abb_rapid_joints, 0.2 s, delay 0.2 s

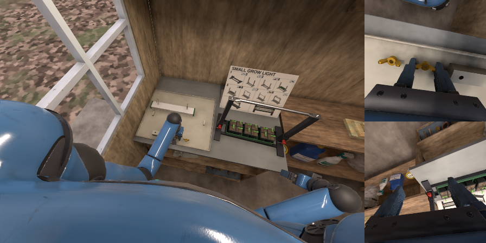R joints 54 -8 131 18 -104 -37, 333 -451 180, 41 -7 -91, 17 99 1, 94. L joints -8 2 95 0 -97 12, 444 161 21, 0 0 -100, -6 100 0, 41. Torso joints 742. Base. Camera 95 18 852, 49 14 -86, 27 -96 0
T_ROB_R: MoveAbsJ [53.8,-8.0,130.9,17.7,-104.0,-36.7], vmax, fine, tool0;
T_ROB_R: g_MoveTo 94.0;
T_ROB_L: MoveAbsJ [-8.5,1.8,94.9,0.1,-96.7,11.9], vmax, fine, tool0;
T_ROB_L: g_MoveTo 40.8;
Set_torso [742.0];
Set_base [0.0,0.0,0.0];

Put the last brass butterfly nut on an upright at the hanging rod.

T_ROB_L: MoveAbsJ [-8.5,2.2,101.2,0.1,-103.5,11.9], vmax, fine, tool0;
T_ROB_L: g_MoveTo 30.8;
